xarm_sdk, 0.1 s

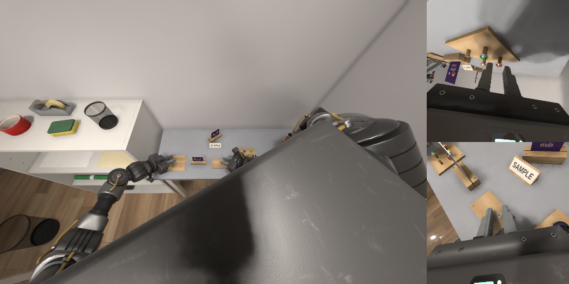R 353 -243 24, 65 37 -66, 50 -87 0, 18. L 509 7 35, 24 -75 -62, 95 31 0, 22. Base. Head -30 60. Camera 108 -34 789, 43 -25 -87, -50 -87 0
right.set_servo_cartesian([352.7, -242.7, 24.4, 180.0, -48.5, 30.0])
right.set_gripper_position(143)
left.set_servo_cartesian([509.1, 6.5, 35.2, -180.0, 51.6, 108.1])
left.set_gripper_position(171)
base.move(0.0, 0.0, 0.0)
head.move(-30.0, 59.9)

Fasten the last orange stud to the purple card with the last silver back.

right.set_servo_cartesian([352.8, -242.8, 24.2, 179.9, -48.5, 30.0])
right.set_gripper_position(3)
left.set_servo_cartesian([508.6, 7.0, 34.8, -179.9, 51.6, 108.6])
left.set_gripper_position(1)
base.move(0.1, 0.0, 0.0)
